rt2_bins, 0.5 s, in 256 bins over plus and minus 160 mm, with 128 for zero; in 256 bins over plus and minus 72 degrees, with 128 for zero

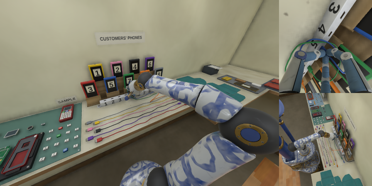R 529 -80 61, 75 -1 -66, 66 3 75, 3, tips 0 -9 140, 8 6 146, -8 5 145. Base. Head -26 35. Camera 18 113 417, 74 -36 -57, -44 -90 0

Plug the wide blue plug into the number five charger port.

0 129 128 134 128 130 128 246 128 128 128 128 128 128 129 128 128 128 128 128 128 128
